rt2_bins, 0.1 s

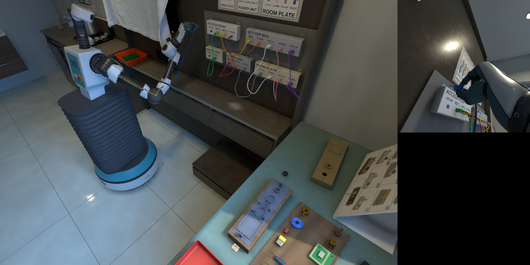R 570 -468 1208, 85 -53 4, -10 -9 99, 1, tips 19 34 124, 17 55 126, 6 45 63, -10 43 56, -22 42 51. Base. Camera -488 -1435 1643, 53 51 -68, 65 -76 -7

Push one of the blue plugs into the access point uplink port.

0 130 119 124 124 127 116 255 128 126 129 127 129 129 128 128 128 128 128 128 128 128 128 128 128 128
